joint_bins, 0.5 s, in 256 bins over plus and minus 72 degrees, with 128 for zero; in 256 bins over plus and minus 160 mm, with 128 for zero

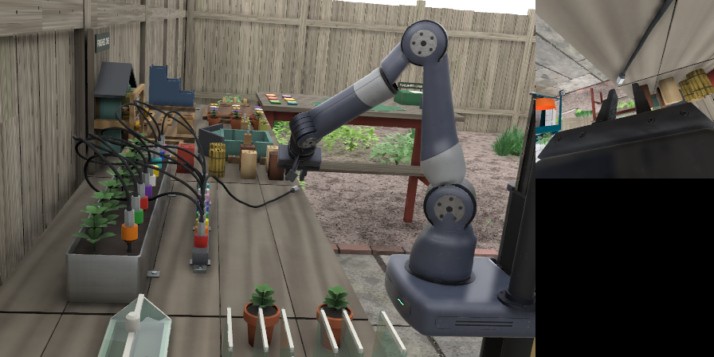R joints 23 21 106 -58 51 -73, 379 -299 60, -3 -71 -70, 100 -5 0, 29. Torso joints 388. Base. Camera 626 1259 472, -11 -96 -26, -99 9 7

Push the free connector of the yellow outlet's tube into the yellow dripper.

125 138 113 139 150 139 68 128 128 128 128
